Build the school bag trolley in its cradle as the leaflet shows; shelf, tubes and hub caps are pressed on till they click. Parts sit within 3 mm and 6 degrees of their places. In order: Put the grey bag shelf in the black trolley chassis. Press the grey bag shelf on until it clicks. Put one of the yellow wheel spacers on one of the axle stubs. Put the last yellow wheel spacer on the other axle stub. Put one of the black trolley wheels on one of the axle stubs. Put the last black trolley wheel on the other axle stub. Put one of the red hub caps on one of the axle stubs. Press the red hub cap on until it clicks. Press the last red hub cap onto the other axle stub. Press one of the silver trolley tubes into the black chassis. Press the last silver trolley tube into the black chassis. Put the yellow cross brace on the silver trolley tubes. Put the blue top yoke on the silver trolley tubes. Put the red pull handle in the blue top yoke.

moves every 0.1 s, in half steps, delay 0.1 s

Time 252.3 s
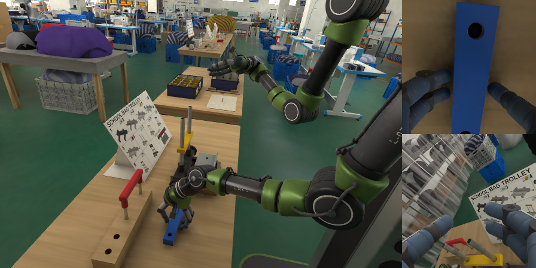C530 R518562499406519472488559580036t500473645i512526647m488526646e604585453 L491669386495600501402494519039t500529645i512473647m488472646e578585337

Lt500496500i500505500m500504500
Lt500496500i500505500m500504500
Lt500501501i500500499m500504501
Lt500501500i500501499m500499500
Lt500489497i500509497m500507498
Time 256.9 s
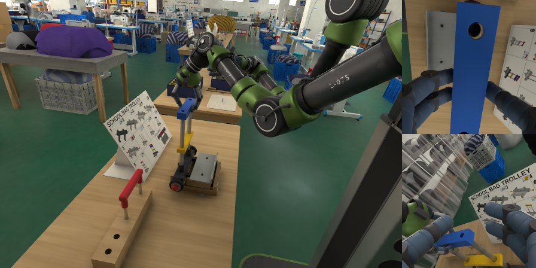C530 R518562499406519472488559580036t500473645i512526647m488526646e604585453 L494589453499600499401499517028t500523644i512478646m488478646e556561382

L501514498
hold
hold
L502500497
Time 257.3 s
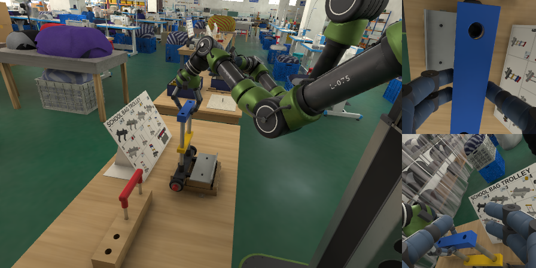C530 R518562499406519472488559580036t500473645i512526647m488526646e604585453 L494591453499600499401499517028t500523644i512478646m488478646e557561382

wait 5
L502496497
hold
hold
hold
L504504498498500499500
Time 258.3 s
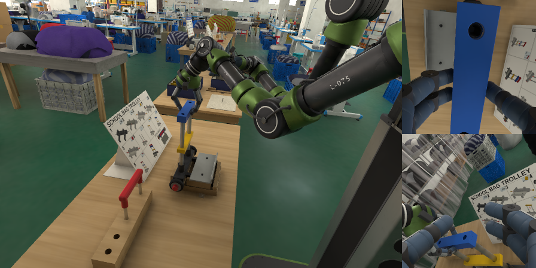C530 R518562499406519472488559580036t500473645i512526647m488526646e604585453 L494591453499600499401499517028t500523644i512478646m488478646e557561381

L504510498
L504514498
L503514499
L503510499
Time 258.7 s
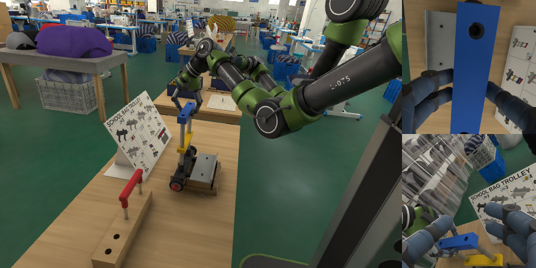C530 R518562499406519472488559580036t500473645i512526647m488526646e604585453 L494593453500600498401500517028t500523644i512478646m488478646e557561381

hold
hold
L502500497
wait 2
R502496497 Lt500487496i500513496m500513496
R503494495 L502498497t500501500i500501500m500501500
R503492495499500502500 Lt500501500i500499500m500499500
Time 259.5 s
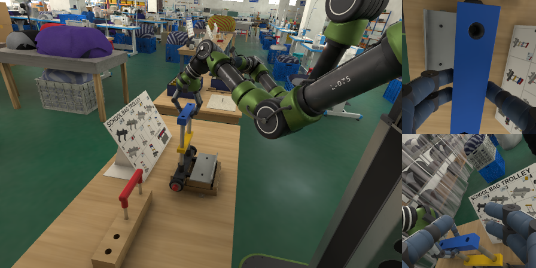C530 R518562499406519472488559580036t500473645i512526647m488526646e604585453 L494594453500600498401500517028t500523644i512478646m488478646e557562381

R504494493 L502494497t500502500i500497500m500497500
L501480498t500503500i500496500m500496500
L499464497t500506500i500492500m500493500
L495440492t500506501
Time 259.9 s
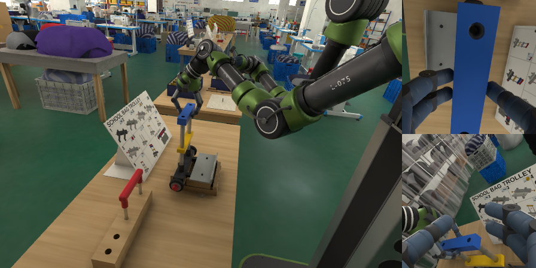C530 R518561498406518472488559580036t500473645i512526647m488526646e604585453 L494593453500600498401500517034t500526644i512475647m488475646e557562381

L488428481502502501500t500504501i500495500
L469428451
L448442423
L433470397
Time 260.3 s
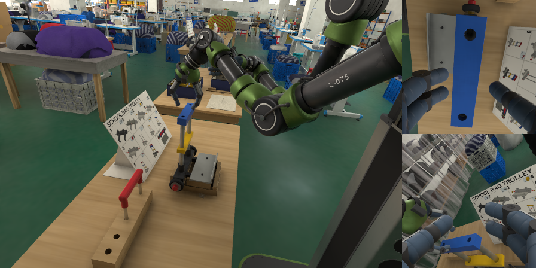C530 R518561498406518472488559580036t500473645i512526647m488526646e604585453 L492584451499600499402500518045t500532645i512469647m488469646e555560382

L429500385503502499500
L429528381
L431546385502500501500
L434562388
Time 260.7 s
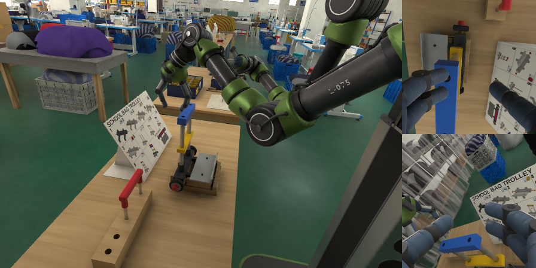C530 R518561498406518472488559580036t500473645i512526647m488526646e604585453 L481582435500600500402500519046t500532645i512469647m488469646e551564374

L435574394501498503500
L438584398
L440590401500498504500
L441594407
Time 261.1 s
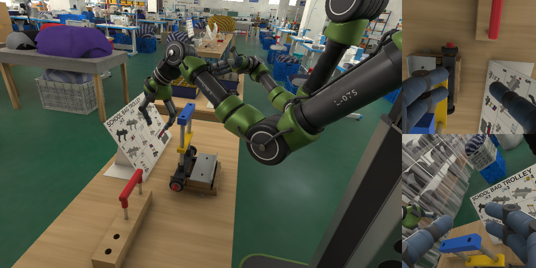C530 R518561498406518472488559580036t500473645i512526647m488526646e604585453 L471593418499600500402499518046t500532645i512469647m488469646e550569363

L444600411500498504500
L444602418501498505500
L447604422
L453594435501498505500
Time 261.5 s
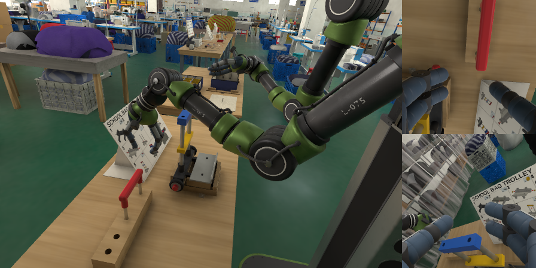C530 R518561498406518472488559580036t500473645i512526647m488526646e604585453 L461608404497600500401498517046t500532645i512469647m488469646e550572355

L460582446
L475554464
hold
L496510491
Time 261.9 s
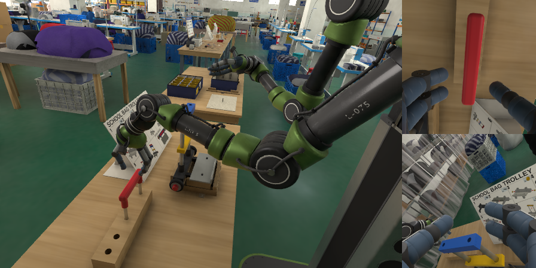C530 R518561498406518472488559580036t500473645i512526647m488526646e604585453 L454622396496600500401496516046t500532645i512469647m488469646e550573351

hold
hold
hold
L501518498i500501500
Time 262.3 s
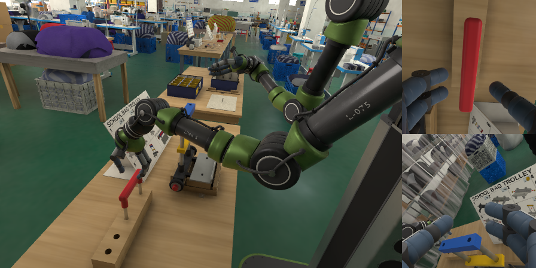C530 R518561498406518472488559580036t500473645i512526647m488526646e604585453 L453623395495600500401495516046t500532645i512469647m488469646e550573350

L501538498501498503500t500496500i500503500m500503500
L501554498t500500501i500501500m500499500
L501556498t500500501i500501500m500501500
L500550500t500501500
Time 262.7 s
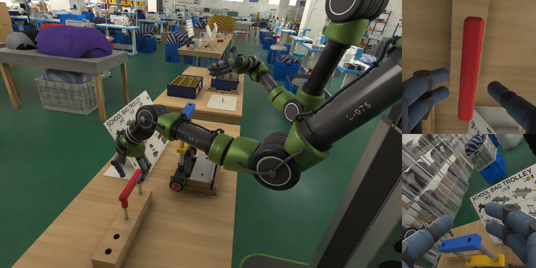C530 R518561498406518472488559580036t500473645i512526647m488526646e604585453 L453629395494600500401494515043t500530646i512470647m488470646e550574350

L499540497
L499526497
hold
L501504498
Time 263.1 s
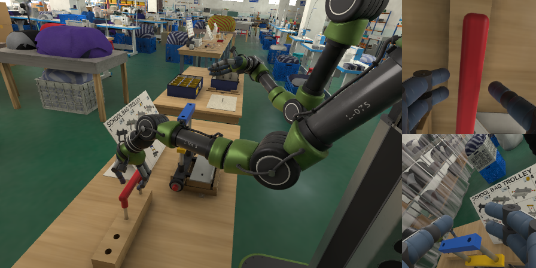C530 R518561498406518472488559580036t500473645i512526647m488526646e604585453 L453635395494600500401494515044t500531646i512470647m488470646e550573351

hold
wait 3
Lt500495500i500505500m500504500
hold
Lt500495500i500505500m500504500
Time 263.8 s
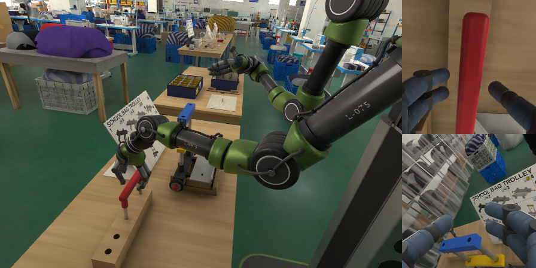C530 R518561498406518472488559580036t500473645i512526647m488526646e604585453 L453636395494600501401494515042t500530645i512471647m488471646e550573351

Lt500495500i500505500m500504500
Lt500495500i500505500m500504500
Lt500495500i500505500m500504500
Lt500495500i500505500m500504500
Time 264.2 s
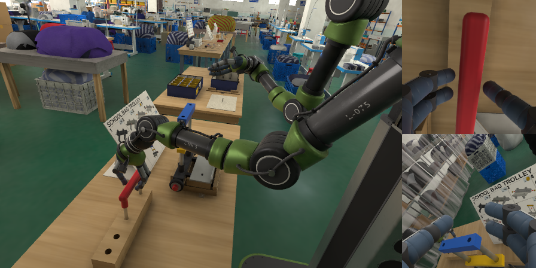C530 R518561498406518472488559580036t500473645i512526647m488526646e604585453 L453636395494600501401494515030t500524645i512477647m488476646e550573351

Lt500495500i500505500m500504500
Lt500495500i500505500m500504500
Lt500501500i500501500m500504501
Lm500504500
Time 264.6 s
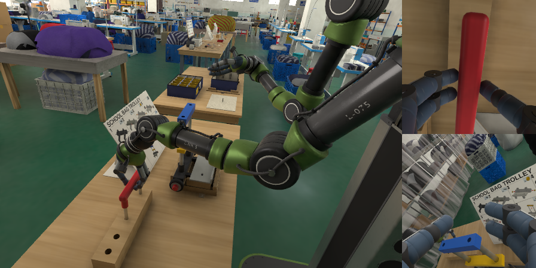C530 R518561498406518472488559580036t500473645i512526647m488526646e604585453 L453636395494600501401494515021t500519646i512481647m488480646e550573351

Lt500493498i500507498m500504499
Lt500479492i500515495m500511496
Lt500470485i500522491m500518492
L501492498t500470483i500525489m500521490
L501480498t500471484m500522490
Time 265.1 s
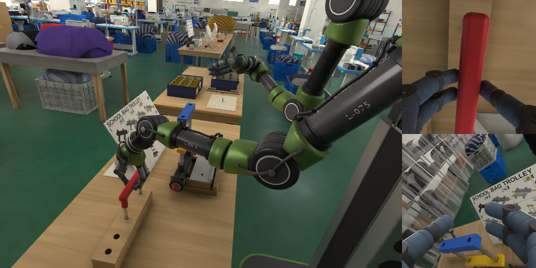C530 R518561498406518472488559580036t500473645i512526647m488526646e604585453 L453636395494600501401494515018t500517645i512482647m488482647e550573351

L501464498t500472485i500526488
L501446498
L501426498
L501402498
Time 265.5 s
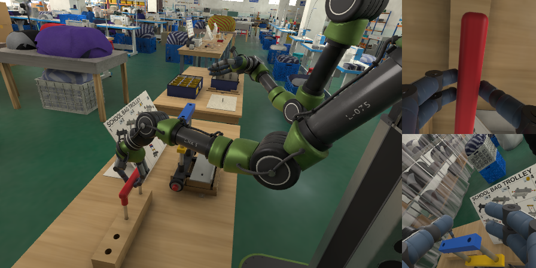C530 R518561498406518472488559580036t500473645i512526647m488526646e604585453 L453632395494600500401494515018t500516644i512482647m488482646e550574350

L505382503
L512370514497502498500
L524368530494502499500
L532370544494502499500
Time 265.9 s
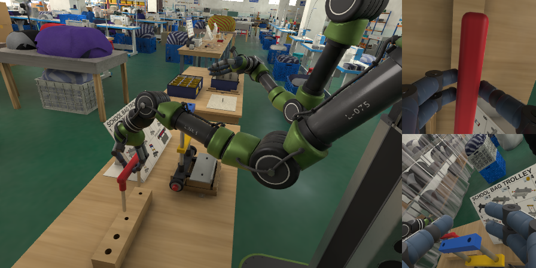C530 R518561498406518472488559580036t500473645i512526647m488526646e604585453 L453615396494600500401494515017t500516644i512482647m488482646e549573351

L539374556494502499500
L545376562
L549382566497500498500
L551384570
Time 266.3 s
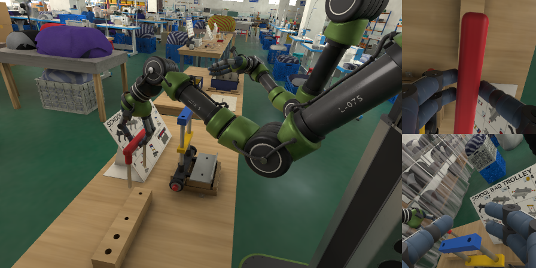C530 R518561498406518472488559580036t500473645i512526647m488526646e604585453 L458596404494600497402495517017t500516644i512482647m488482646e547570357

L554388574499500497500
L554390577499500497500
L555392579
L559394581499500497500
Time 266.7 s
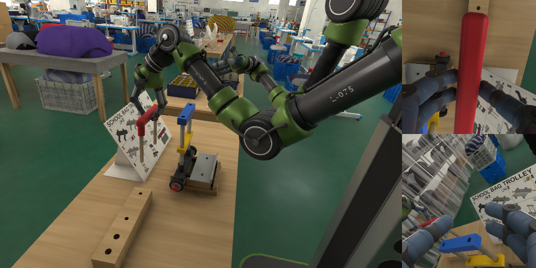C530 R518561498406518472488559580036t500473645i512526647m488526646e604585453 L466578415495600496401496517017t500516644i512482647m488482646e545565366

L559398584
L561400585502500497500
L564406587
L567410591
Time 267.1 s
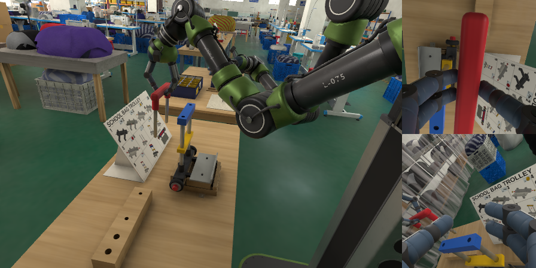C530 R518561498406518472488559580036t500473645i512526647m488526646e604585453 L475562429496600496401497517017t500516644i512482647m488482646e544557377

L570420593502500497500t500473486m500523490
L573434597
L571462589505502496500
L563498570
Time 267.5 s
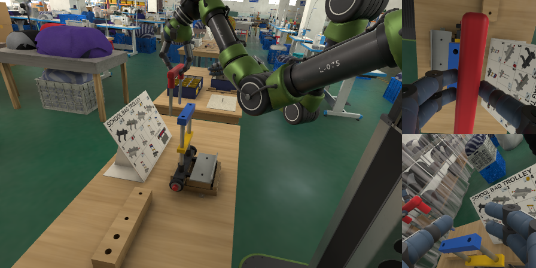C530 R518561498406518472488559580036t500473645i512526647m488526646e604585452 L485550444498600497401498517017t500516644i512482647m488482646e545548388

L546518544504504498500
L527518521
L513510505
hold
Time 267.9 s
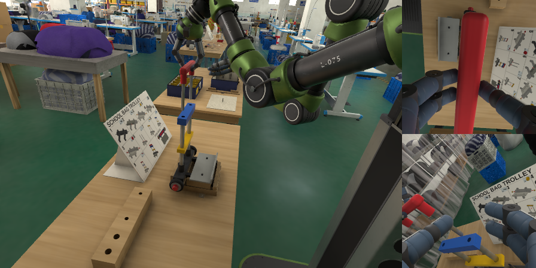C530 R518561498406518472488559580036t500473645i512526647m488526646e604585452 L493550453499600499402499518017t500516644i512482647m488482646e549546392

hold
hold
L502512497500498500500
L500522496
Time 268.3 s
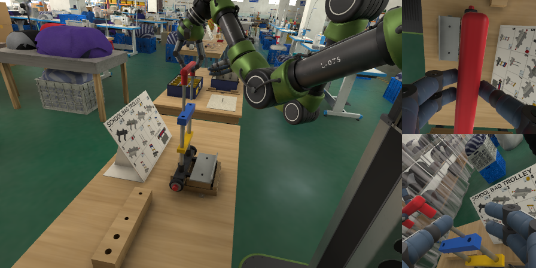C530 R518561498406518472488559580036t500473645i512526647m488526646e604585452 L494551454499600499402499518017t500516644i512482647m488482646e550546392

L499526495
L499522495
L500516496
L502514497
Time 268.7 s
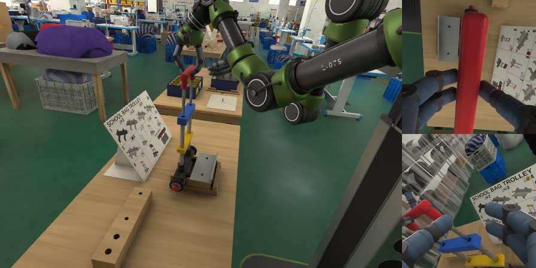C530 R518561498406518472488559580036t500473645i512526647m488526646e604585452 L493555453499600499402500517017t500516644i512482647m488482646e550548391

L504514498
L504516498
L504518498
L502516497
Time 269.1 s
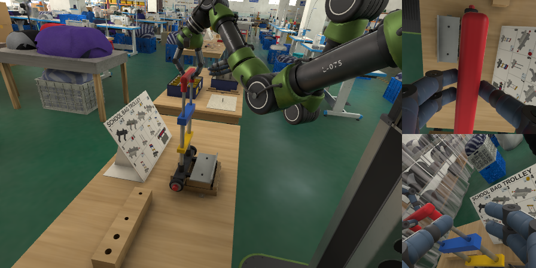C530 R518561498406518472488559580036t500473645i512526647m488526646e604585452 L494557453499600499402500517017t500516644i512482647m488482646e551549391

L502512497
hold
hold
Lt500474487i500527488m500524489
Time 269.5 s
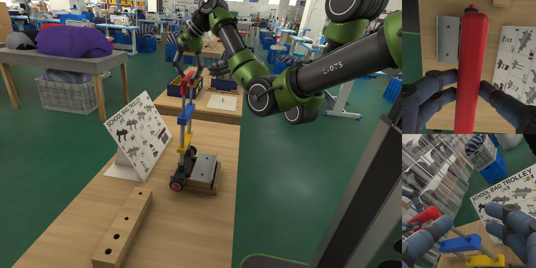C530 R518561498406518472488559580036t500473645i512526647m488526646e604585452 L494560453499600499402500517017t500516644i512482647m488482646e551551390

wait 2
L501510498
L501524498501498503500
L501546498
L502560497
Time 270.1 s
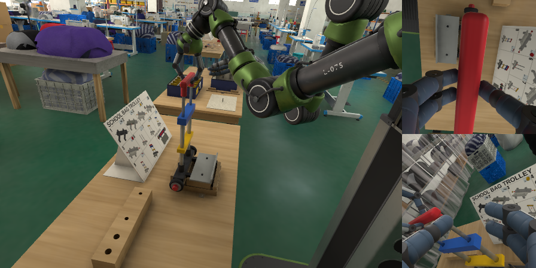C530 R518561498406518472488559580036t500473645i512526647m488526646e604585452 L493562453499600499401499517017t500516644i512482647m488482646e552551389

L502570497500500500500
L502574497
L502570497
L502560497
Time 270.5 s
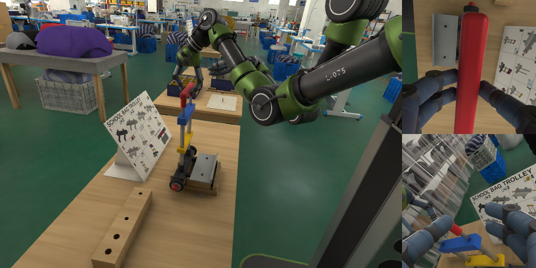C530 R518561498406518472488559580036t500473645i512526647m488526646e604585452 L494573453499600499401499517017t500516644i512482647m488482646e554555386

L502546497
L502532497
L502520497
hold
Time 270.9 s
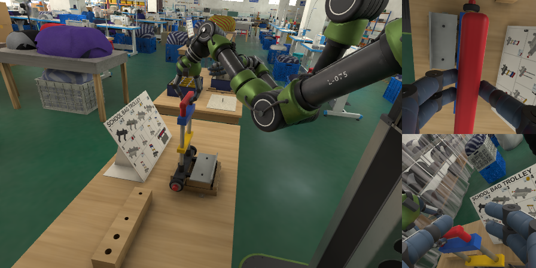C530 R518561498406518472488559580036t500473645i512526647m488526646e604585453 L493580453499600499401499517017t500516644i512482647m488482646e555558384

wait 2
L502500497t500486495i500514495m500513495
Lt500500501i500501500m500501500
L502498497t500501500i500499500m500499500
L502494497t500502500i500497500m500497500
L502482497t500503499i500496500m500496500
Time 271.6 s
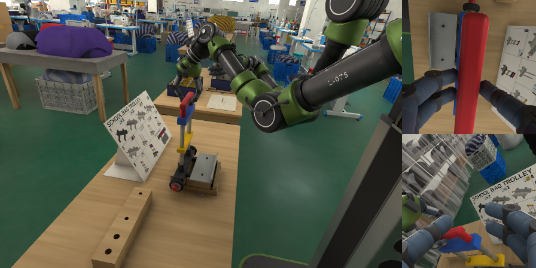C530 R518561498406518472488559580036t500473645i512526647m488526646e604585453 L493581453499600499401499517021t500519645i512480647m488480647e555559384

L503464499t500508500i500492500m500492500
R502496497 L503442499t500518500i500485499m500484500
L503422499t500518500i500485499m500485500
L504398498t500513500
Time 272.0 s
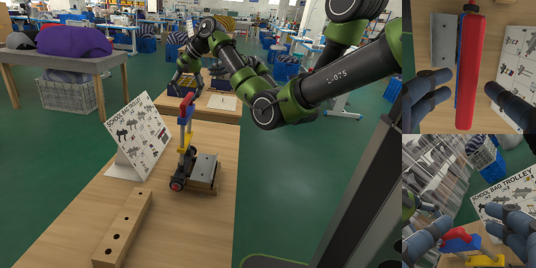C530 R518561498406518472488559580036t500473645i512526647m488526646e604585453 L494575453499600499401499517043t500530645i512470647m488470647e555557385

L502384497
L502386497
L502402497
L502432497
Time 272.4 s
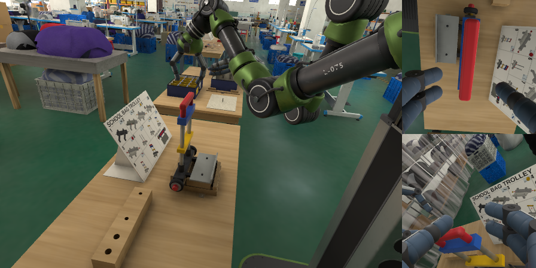C530 R518561498406518472488559580036t500473645i512526647m488526646e604585453 L494559454499600499401499517059t500539645i512462646m488462647e552551389

hold
hold
hold
hold
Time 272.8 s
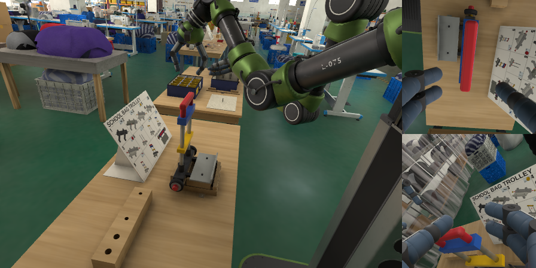C530 R518561498406518472488559580036t500473645i512526647m488526646e604585453 L494552453499600499401499517060t500539645i512462646m488462646e550547392

hold
hold
hold
hold
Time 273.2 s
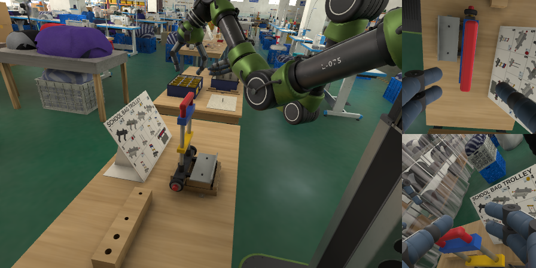C530 R518561498406518472488559580036t500473645i512526647m488526646e604585453 L494552453499600499401499517060t500539645i512462646m488462646e550547392

hold
hold
hold
